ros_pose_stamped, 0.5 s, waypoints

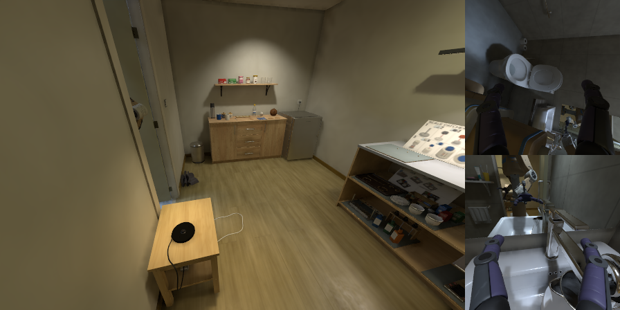R -5 -739 177, -4 -99 -14, -100 4 -1, 126, tips 0 -74 146, 0 74 147. L 208 217 138, 69 -62 -37, 28 -25 93, 126, tips 0 75 146, 0 -74 147. Base. Camera 1175 1139 615, -90 3 -44, 3 100 0
right_pose: {position: {x: -0.0049, y: -0.7388, z: 0.1769}, orientation: {x: 0.521, y: -0.545, z: 0.457, w: 0.472}}
right_gripper: {position: 0.1261}
right_thumb: {thumb_x: 0.0000, thumb_y: -0.0741, thumb_z: 0.1459}
right_index: {index_x: 0.0000, index_y: 0.0741, index_z: 0.1468}
left_pose: {position: {x: 0.2083, y: 0.2166, z: 0.1385}, orientation: {x: 0.756, y: 0.339, z: 0.228, w: 0.512}}
left_gripper: {position: 0.1261}
left_thumb: {thumb_x: 0.0000, thumb_y: 0.0750, thumb_z: 0.1460}
left_index: {index_x: 0.0000, index_y: -0.0740, index_z: 0.1467}
base: {forward: 0.0000, left: 0.0000, turn_left: 0.000}

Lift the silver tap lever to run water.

right_pose: {position: {x: 0.0047, y: -0.7751, z: 0.1900}, orientation: {x: 0.521, y: -0.545, z: 0.457, w: 0.472}}
right_thumb: {thumb_x: 0.0000, thumb_y: -0.0750, thumb_z: 0.1462}
right_index: {index_x: 0.0000, index_y: 0.0743, index_z: 0.1473}
left_pose: {position: {x: 0.2085, y: 0.2159, z: 0.1386}, orientation: {x: 0.755, y: 0.339, z: 0.228, w: 0.512}}
left_thumb: {thumb_x: 0.0000, thumb_y: 0.0749, thumb_z: 0.1461}
